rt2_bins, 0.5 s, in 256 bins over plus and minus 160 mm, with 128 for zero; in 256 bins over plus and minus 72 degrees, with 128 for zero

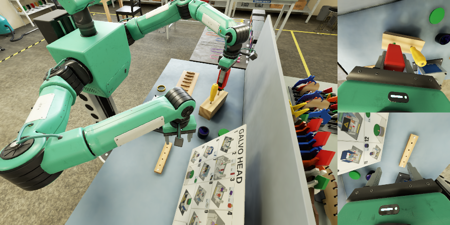R 585 -285 145, 0 1 -100, -90 -45 0, 74. L 704 106 188, -1 1 -100, -35 -94 0, 42. Base. Camera 669 -586 666, -24 61 -75, 94 33 -3

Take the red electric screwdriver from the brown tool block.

0 137 101 120 128 128 134 84 125 126 192 128 128 128 181 128 128 128
